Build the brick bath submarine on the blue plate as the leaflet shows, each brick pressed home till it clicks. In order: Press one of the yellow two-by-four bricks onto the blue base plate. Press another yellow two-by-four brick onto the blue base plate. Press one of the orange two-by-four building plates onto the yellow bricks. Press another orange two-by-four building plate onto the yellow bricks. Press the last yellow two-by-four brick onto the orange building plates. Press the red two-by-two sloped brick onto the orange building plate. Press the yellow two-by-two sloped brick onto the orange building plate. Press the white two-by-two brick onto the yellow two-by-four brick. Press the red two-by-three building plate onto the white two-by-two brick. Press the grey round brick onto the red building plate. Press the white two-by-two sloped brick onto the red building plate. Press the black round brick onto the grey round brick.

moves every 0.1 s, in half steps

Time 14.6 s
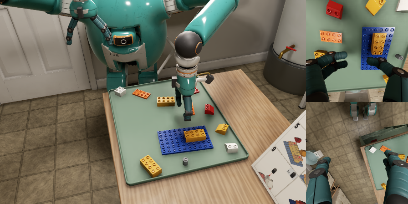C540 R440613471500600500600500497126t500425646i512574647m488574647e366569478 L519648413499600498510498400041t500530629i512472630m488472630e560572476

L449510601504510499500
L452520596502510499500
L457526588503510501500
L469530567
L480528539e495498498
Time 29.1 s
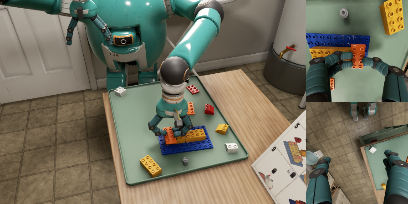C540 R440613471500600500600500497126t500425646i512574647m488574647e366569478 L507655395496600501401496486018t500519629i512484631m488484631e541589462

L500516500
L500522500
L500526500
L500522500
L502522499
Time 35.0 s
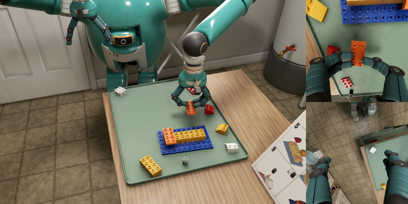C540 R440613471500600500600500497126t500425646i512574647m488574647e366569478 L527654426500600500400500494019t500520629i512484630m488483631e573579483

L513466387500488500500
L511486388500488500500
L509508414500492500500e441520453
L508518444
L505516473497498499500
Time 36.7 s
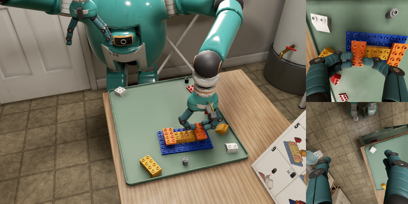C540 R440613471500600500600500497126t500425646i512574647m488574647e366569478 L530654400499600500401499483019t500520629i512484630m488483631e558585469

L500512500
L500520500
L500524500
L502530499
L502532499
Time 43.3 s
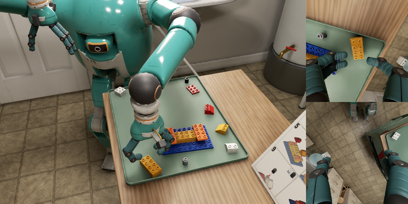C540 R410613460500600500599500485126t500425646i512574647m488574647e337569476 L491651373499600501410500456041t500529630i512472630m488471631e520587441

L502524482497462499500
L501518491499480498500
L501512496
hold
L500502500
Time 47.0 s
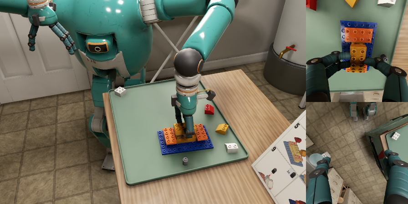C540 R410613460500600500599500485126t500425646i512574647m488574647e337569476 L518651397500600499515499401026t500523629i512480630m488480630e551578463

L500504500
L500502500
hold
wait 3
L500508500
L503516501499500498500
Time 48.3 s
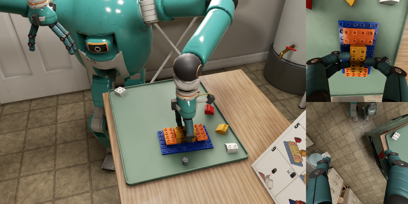C540 R410613460500600500599500485126t500425646i512574647m488574647e337569476 L518655397501600499514499401026t500523629i512480630m488480630e551579462

L500504500
hold
L500502500
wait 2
L500510500
L500516500
L500522500
L500528500
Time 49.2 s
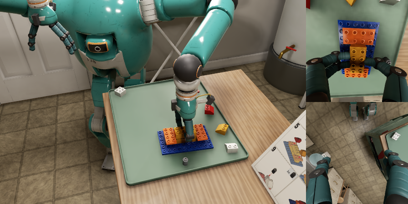C540 R410613460500600500599500485126t500425646i512574647m488574647e337569476 L518655397501600499514499401026t500523628i512480630m488480630e551579462

L500528500t500486494i500512495
L500526500
hold
hold
L500516500t500489496i500509497m500510497
L500510500t500496499i500504500m500504500
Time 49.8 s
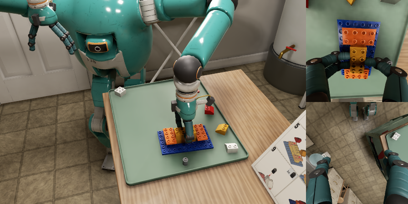C540 R410613460500600500599500485126t500425646i512574647m488574647e337569476 L518656397501600499514499401026t500523628i512480629m488480629e551580462

L500506500t500501500i500499500m500499500
L500502500t500502500i500498500m500498500
L500500500t500503500i500497500m500497500
L500494500t500504501i500496500m500496500
L501474504t500506502i500494501m500494501
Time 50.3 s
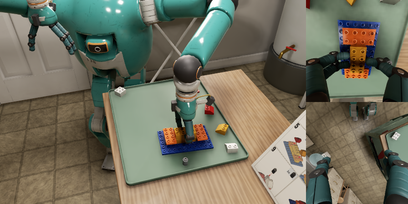C540 R410613460500600500599500485126t500425646i512574647m488574647e337569476 L518655397501600499514499401034t500528628i512476629m488476629e551580462

L508454512t500503501
L529446539500506500500
L550450567500514500500i500498501
L563474588501522502500
L571502598503528501500
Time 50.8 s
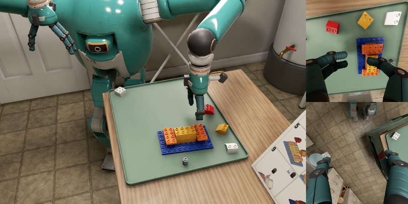C540 R410613460500600500599500485126t500425646i512574647m488574647e337569476 L530645413500600499502499400041t500530629i512472630m488472630e562579477

L568526595503528501500
L560542585502526499500
L545544560502518499500
L529536539
L513524519500502500500
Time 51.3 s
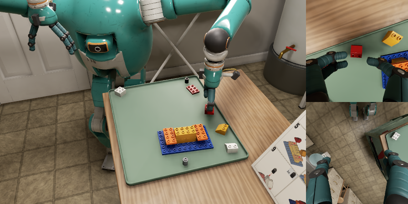C540 R410613460500600500599500485126t500425646i512574647m488574647e337569476 L542654430500600500486500401041t500530629i512472631m488472630e573586497

L502514506
L499506498
L499502498
hold
hold
L501516497503500501500
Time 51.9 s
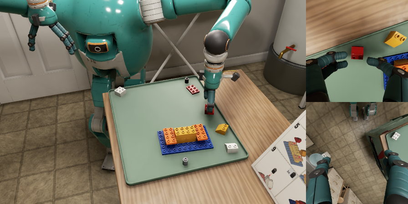C540 R410613460500600500599500485126t500425646i512574647m488574647e337569476 L542656430500600499485499401041t500530629i512472631m488472630e573587498

L503530497
L503530497
L502522499
hold
L498504501
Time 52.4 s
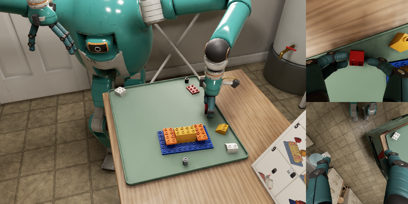C540 R410613460500600500599500485126t500425646i512574647m488574647e337569476 L543662430500600501485501401041t500530629i512472631m488472630e573586496

hold
L500500500500502500500
hold
hold
L500502500t500495500i500504500m500504500
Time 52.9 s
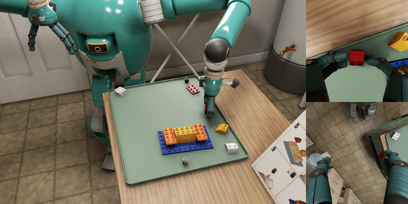C540 R410613460500600500599500485126t500425646i512574647m488574647e337569476 L543662430500600501485500401041t500530629i512472631m488472630e573586496

Lt500487500i500512500m500512500
Li500512500
L500498500t500491500i500512500m500511500
L500498500t500502498i500501498m500502498
L500496500t500496495i500505495m500506495
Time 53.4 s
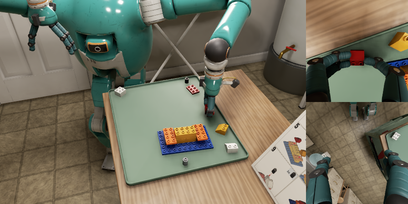C540 R410613460500600500599500485126t500425646i512574647m488574647e337569476 L543662430500600501485501401027t500524630i512480631m488479631e573586496

L499490498t500489492i500509493m500510493
L499482496t500487493i500509495m500510494
L494474483500496500500t500485493i500512495m500512495
L486466462500490500500
L476456432500480500500
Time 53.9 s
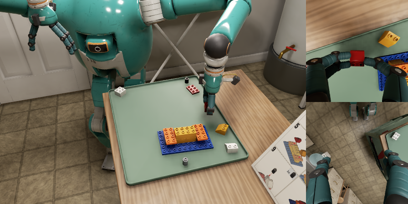C540 R410613460500600500599500485126t500425646i512574647m488574647e337569476 L541655424500600501490501401026t500522628i512479630m488480630e572585493

L468452410500472500500t500486493i500513495m500513495e458466417
L463462396499468498500e444462408
L464480398499470498500e438472410
L472504421499478498500e449490429
L482516449497490499500e465494455
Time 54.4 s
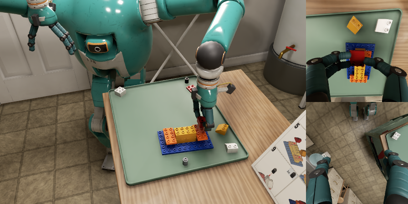C540 R410613460500600500599500485126t500425646i512574647m488574647e337569476 L532649401500600501513501401026t500523629i512480631m488480630e558578471

L492516477498496501500e484500478
L500508494
L500504500
L501504502
hold
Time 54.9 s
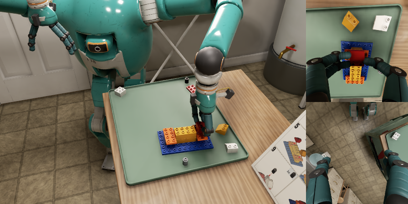C540 R410613460500600500599500485126t500425646i512574647m488574647e337569476 L531651398500600500515500401026t500523629i512480631m488480630e556579468

hold
hold
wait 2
L494504500503506503500
L490508501506510504500
L494510500
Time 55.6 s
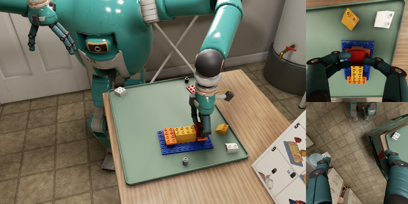C540 R410613460500600500599500485126t500425646i512574647m488574647e337569476 L530652399498600502511503401026t500523629i512480631m488480630e555579467

L497508499
L500508500
L500510500
L500514500
L500518500
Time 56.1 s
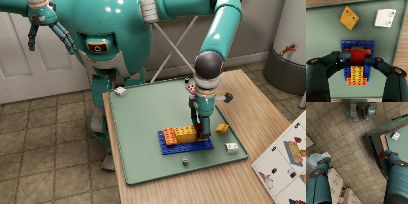C540 R410613460500600500599500485126t500425646i512574647m488574647e337569476 L530654398498600502511502401026t500523628i512480631m488480630e555579466

L501520502
L501516502
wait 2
L501510502t500493498i500507498m500507498
L501506502t500500501i500501500m500501500
L500504500t500501500i500499500m500499500
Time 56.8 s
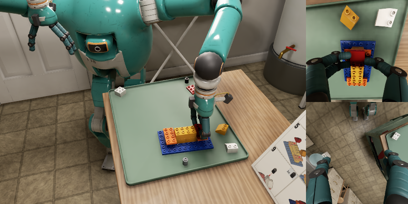C540 R410613460500600500599500485126t500425646i512574647m488574647e337569476 L530654399498600502511502401027t500524629i512480630m488479631e555580466

L500502500t500503500i500497500m500497500
L500500500t500504500i500495500m500496500
L503496501t500506501i500492500m500493500
L510482503i500494500
L520470508500506500500t500502500
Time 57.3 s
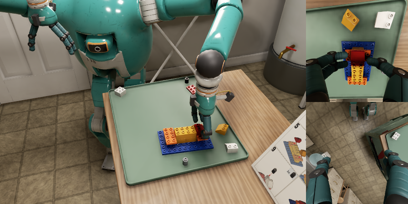C540 R410613460500600500599500485126t500425646i512574647m488574647e337569476 L531652399498600502510503401040t500530629i512472630m488472631e555579467

L541478515500530500500
L563494522497556499500
L569510526496572499500t500500501
L564516524496572499500
L547520517497552499500
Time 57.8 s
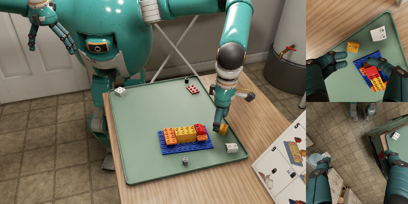C540 R410613460500600500599500485126t500425646i512574647m488574647e337569476 L547652405499600500458500409041t500530630i512472630m488471631e563582476

L532522512499532498500
L517518507
L505512502500504500500
L500506500
hold
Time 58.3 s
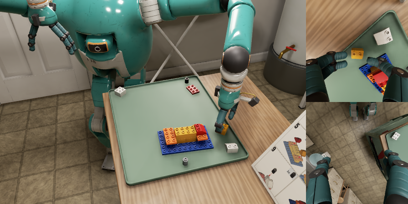C540 R410613460500600500599500485126t500425646i512574647m488574647e337569476 L550655406500600500449500414041t500530630i512472630m488471631e564583478

hold
L498518501
L498532501
L498532501
L498522501e496498495
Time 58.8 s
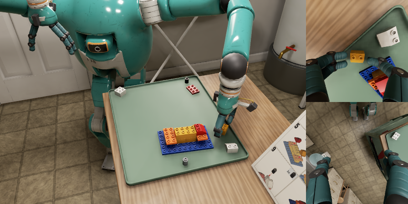C540 R410613460500600500599500485126t500425646i512574647m488574647e337569476 L550661406500600500450500414041t500530630i512472630m488471631e564584477

L500512500
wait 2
L500500500
Lt500495500i500504500m500504500
Lt500487500i500512500m500512500
L500502500m500512500
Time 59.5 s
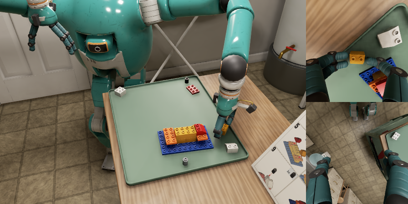C540 R410613460500600500599500485126t500425646i512574647m488574647e337569476 L550662406500600500450500414033t500525630i512475630m488475631e564583477

Lt500491500i500512500m500512500
L500500500t500502498i500502499m500501499
L500500500t500496495i500506496m500505496
L499498498t500489491i500510493m500509493
L499488498t500487493i500510494m500509495
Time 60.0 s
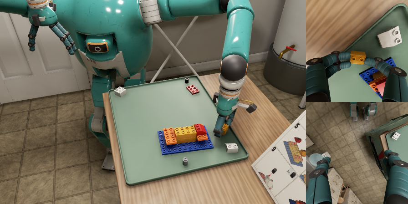C540 R410613460500600500599500485126t500425646i512574647m488574647e337569476 L550662406500600500450500414026t500523629i512480630m488480630e564583477

L497480499t500485493i500513495m500512495
L490470497m500513495
L479458495500496500500
L455442488500482500500i500513494
L432430482500468500500
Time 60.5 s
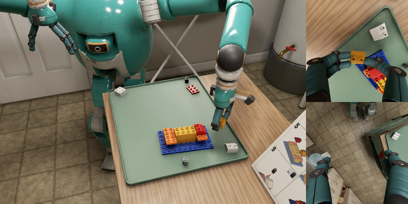C540 R410613460500600500599500485126t500425646i512574647m488574647e337569476 L545652405500600500455500411026t500523629i512480631m488480631e563581476

L415430477500458500500
L408440476500452500500e458466460
L401466474500452500500
L394494472500452500500
L397528473502456499500
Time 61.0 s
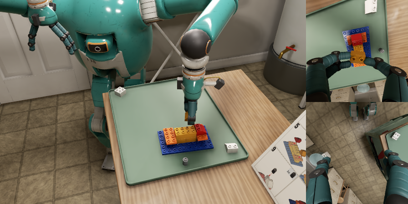C540 R410613460500600500599500485126t500425646i512574647m488574647e337569476 L519640398500600500495500400026t500523629i512480631m488480631e551575465

L413546478501462502500
L444550486499476503500
L474544492498490501500
L492528496
L497512499
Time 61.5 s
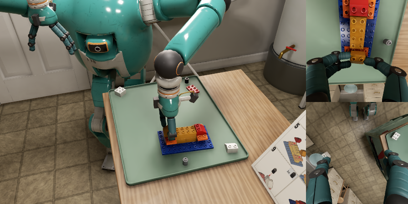C540 R410613460500600500599500485126t500425646i512574647m488574647e337569476 L506651394500600500514500401026t500523629i512480631m488480631e544577457

L500504500
L501502502
hold
L500502500
hold
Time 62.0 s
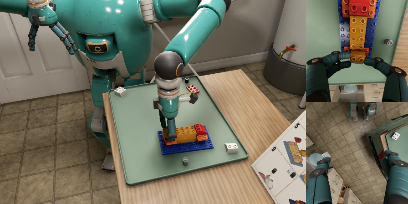C540 R410613460500600500599500485126t500425646i512574647m488574647e337569476 L506651395500600500514499401026t500523629i512480631m488480631e544577457

hold
hold
L505504502503494503500
L510510505506490504500
L508510504
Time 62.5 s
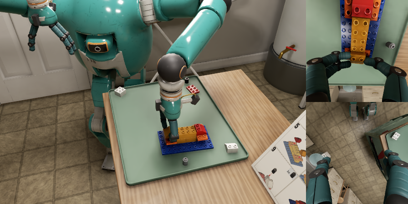C540 R410613460500600500599500485126t500425646i512574647m488574647e337569476 L507653395498600502518502402026t500523629i512480631m488480631e544578457

L503508501503498501500
L500510500
L500512500
L500518500
L500522500
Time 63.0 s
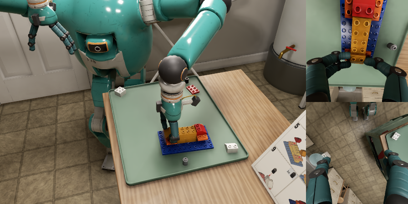C540 R410613460500600500599500485126t500425646i512574647m488574647e337569476 L507654395498600502519503402026t500523629i512480630m488480630e544578457

L500520500
L500518500t500486494i500513494m500513494
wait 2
L500512500t500492497i500507498m500507498
L500506500t500500501i500501500m500501500
L500504500t500502500i500499500m500499500e496492501
L500502500t500503500i500498500m500497500
